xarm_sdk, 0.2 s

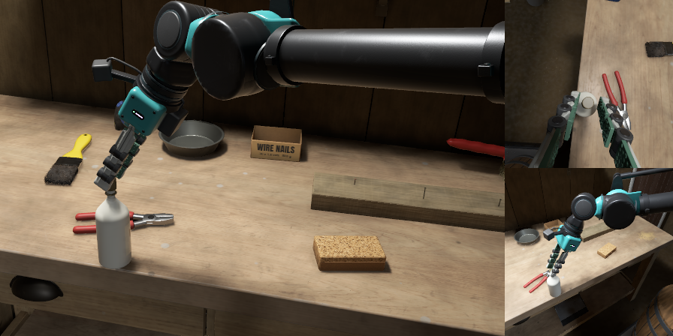R 598 595 1045, 5 48 -87, 99 -10 0, 30. Camera -122 269 1467, 87 14 -47, 19 -98 6
arm.set_servo_cartesian([598.4, 594.9, 1045.2, 180.0, -29.1, 84.2])
arm.set_gripper_position(217)

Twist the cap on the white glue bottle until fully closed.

arm.set_servo_cartesian([598.9, 597.1, 1044.0, 179.9, -20.3, 84.3])
